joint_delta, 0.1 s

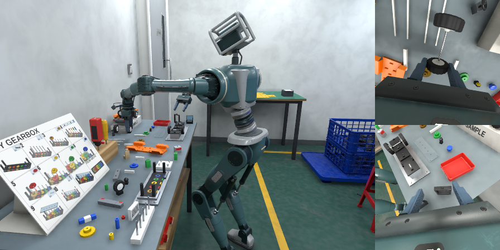R joints 77 40 -86 68 -51 68 100, 549 -134 905, -8 73 -68, 99 10 0, 72. L joints 94 49 -110 74 -83 75 54, 542 354 874, 0 1 -100, 51 -86 0, 50. Torso joints 374. Base. Camera -613 1260 1298, 59 -76 -27, -79 -61 -1

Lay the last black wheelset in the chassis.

R551461471464454616433500 L528496486610490499610491 T498 B500500500
